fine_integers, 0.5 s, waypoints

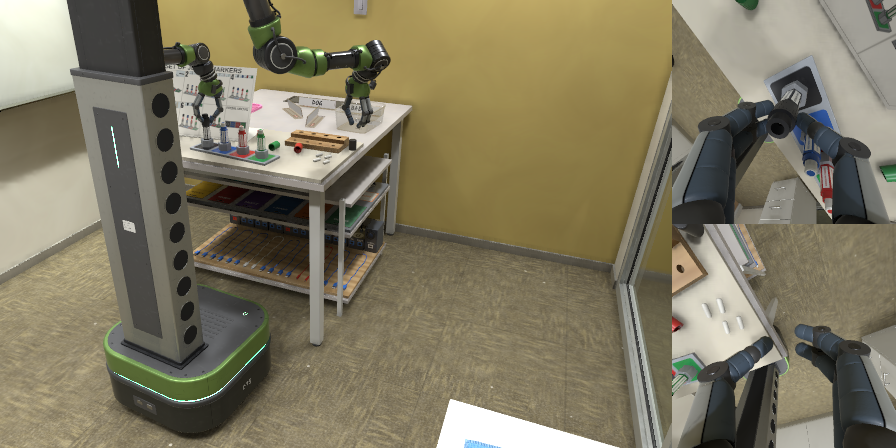R 483 -404 937, 0 0 -100, -25 -97 0, 24, tips 0 -21 145, 12 20 147, -12 20 147. L 409 187 883, -20 13 -97, 81 -53 -25, 23, tips 0 21 145, 12 -19 147, -12 -19 146. Base. Camera -1124 -1146 1437, 80 40 -45, 46 -89 2
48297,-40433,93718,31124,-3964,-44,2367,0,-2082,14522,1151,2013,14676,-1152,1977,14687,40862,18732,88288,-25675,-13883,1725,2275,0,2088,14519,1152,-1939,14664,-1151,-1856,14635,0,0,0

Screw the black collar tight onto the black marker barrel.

48297,-40441,93712,31123,-3964,-43,2353,0,-2107,14529,1152,1992,14608,-1151,1966,14692,40531,18530,88210,-28847,2709,-344,716,0,1130,14218,1152,-1091,14415,-1152,-1102,14433,-1,6,2
